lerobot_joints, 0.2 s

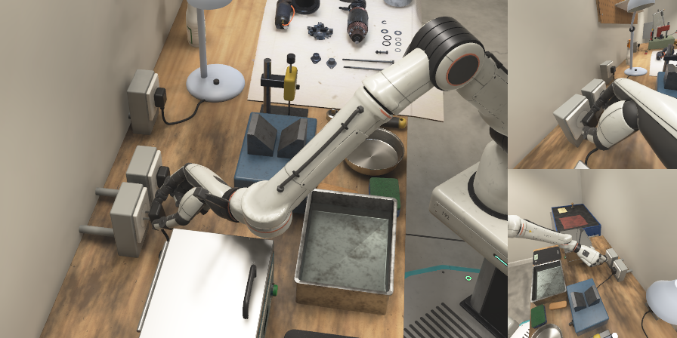R joints 13 37 95 -100 62 163, 723 -361 102, 60 -42 -68, -48 -87 11, 17, tips 22 41 176, 22 94 177, 9 64 89, -15 61 79, -31 60 72. Torso joints 532. Camera 1182 608 1245, -42 -58 -69, -81 59 0
{"j1.pos": 13.2, "j2.pos": 37.2, "j3.pos": 95.4, "j4.pos": -99.8, "j5.pos": 61.9, "j6.pos": 162.6, "grip.pos": 12, "thumb_x.pos": 22.4, "thumb_y.pos": 41.4, "thumb_z.pos": 175.6, "index_x.pos": 21.8, "index_y.pos": 94.4, "index_z.pos": 177.4, "middle_x.pos": 9.4, "middle_y.pos": 64.1, "middle_z.pos": 88.8, "ring_x.pos": -14.7, "ring_y.pos": 61.0, "ring_z.pos": 79.4, "little_x.pos": -31.2, "little_y.pos": 59.6, "little_z.pos": 72.3, "t1.pos": 532.5}

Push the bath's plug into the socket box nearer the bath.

{"j1.pos": 13.4, "j2.pos": 37.7, "j3.pos": 94.9, "j4.pos": -99.9, "j5.pos": 61.7, "j6.pos": 163.0, "grip.pos": 1, "thumb_x.pos": 31.4, "thumb_y.pos": 80.2, "thumb_z.pos": 160.6, "index_x.pos": 27.9, "index_y.pos": 55.9, "index_z.pos": 162.4, "middle_x.pos": 9.4, "middle_y.pos": 64.1, "middle_z.pos": 88.7, "ring_x.pos": -15.0, "ring_y.pos": 61.5, "ring_z.pos": 78.8, "little_x.pos": -30.2, "little_y.pos": 58.9, "little_z.pos": 73.1, "t1.pos": 532.5}
